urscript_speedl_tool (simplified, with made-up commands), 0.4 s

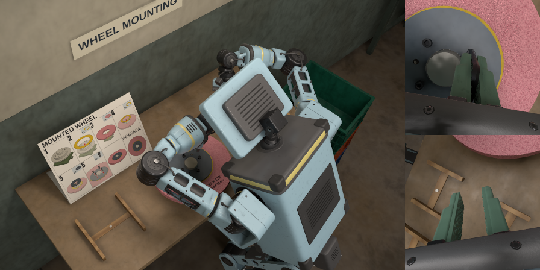R 197 1530 1253, 4 84 -54, -97 16 17, 24. L 36 1576 1064, -35 94 2, 5 0 100, 6. Base. Camera 1733, 5 81 58, 100 -6 0

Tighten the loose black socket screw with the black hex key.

right: speedl(in_tool([0.000, 0.000, 0.000, 0.00, 0.00, 0.00]), a=5)
right: rq_move(200)
left: speedl(in_tool([-0.010, 0.003, 0.003, 0.02, 0.01, -0.01]), a=5)
left: rq_move(255)
set_base([0.000, 0.000, 0.000])
